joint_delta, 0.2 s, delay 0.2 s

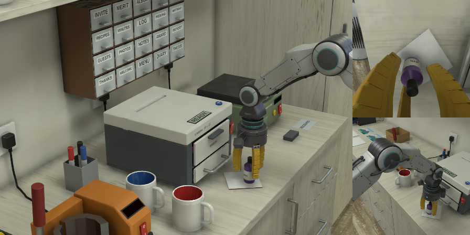R joints 2 54 77 49 73, 575 -17 899, 0 0 -100, 96 26 0, 54. Torso joints 527. Camera -85 1383 1731, 50 -77 -39, -84 -54 -1

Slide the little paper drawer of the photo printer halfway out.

R500475493532500499
